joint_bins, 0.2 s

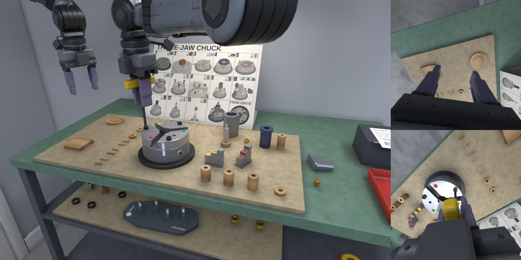R joints -2 1 -49 95 -32 -94 -72, 250 62 169, 1 -1 -100, 45 89 -1, 22. L joints 18 56 -50 101 -68 -37 0, 331 330 160, 0 0 -100, 91 -40 0, 62. Torso joints 786. Base. Camera -302 -285 382, 85 31 -43, 33 -94 -2

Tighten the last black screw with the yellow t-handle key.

128 130 121 130 161 126 176 45 128 128 128 128 128 128 128 168 128 128 128 128
